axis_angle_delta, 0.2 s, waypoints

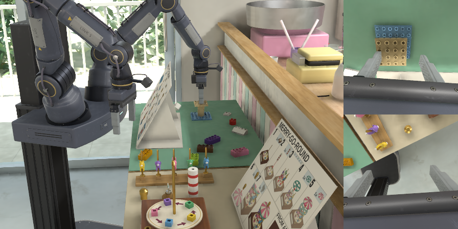R 353 -285 243, 0 0 -100, 0 -100 0, 110. L 413 448 100, 0 0 -100, 27 -96 0, 73. Base. Camera 911 -1476 747, -30 89 -34, 95 31 -2

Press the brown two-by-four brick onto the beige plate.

right position: 0.0 0.0 0.0; rotation: 0.44 -0.87 -0.25 0.1
left position: 1.9 -5.7 0.0; rotation: 0.00 0.00 -1.00 15.2; gripper: 8.8
base: 0.0 0.0 0.0
